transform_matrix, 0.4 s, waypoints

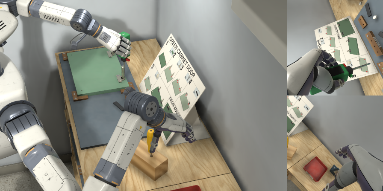R 435 -448 346, 0 0 -100, 100 0 0, 96, tips 15 -12 123, 21 106 124, 4 106 125, -13 107 122, -28 104 102. L 626 199 255, 71 16 -69, -16 99 7, 36, tips 18 -20 124, 20 -71 126, 4 -69 125, -13 -67 121, -27 -66 109. Base. Camera -156 -1297 1328, 40 68 -61, 86 -51 0
right matrix: 0.000 1.000 -0.001 0.435 1.000 0.000 -0.001 -0.448 -0.001 -0.001 -1.000 0.346; gripper: 0.096; thumb: 0.015 -0.012 0.123; index: 0.021 0.106 0.124; middle: 0.004 0.106 0.125; ring: -0.013 0.107 0.122; little: -0.028 0.104 0.102
left matrix: -0.691 -0.155 0.706 0.626 -0.054 0.985 0.163 0.199 -0.721 0.075 -0.689 0.255; gripper: 0.036; thumb: 0.018 -0.020 0.124; index: 0.020 -0.071 0.126; middle: 0.004 -0.069 0.125; ring: -0.013 -0.067 0.121; little: -0.027 -0.066 0.109
base: 0.000 0.000 0.000

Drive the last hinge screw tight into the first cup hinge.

right matrix: 0.000 1.000 0.000 0.435 1.000 0.000 0.000 -0.448 0.000 0.000 -1.000 0.346
left matrix: -0.691 -0.144 0.708 0.604 -0.047 0.987 0.154 0.108 -0.721 0.073 -0.689 0.220; gripper: 0.021; thumb: 0.017 -0.052 0.115; index: 0.020 -0.053 0.121; middle: 0.004 -0.060 0.122; ring: -0.012 -0.064 0.120; little: -0.028 -0.065 0.109
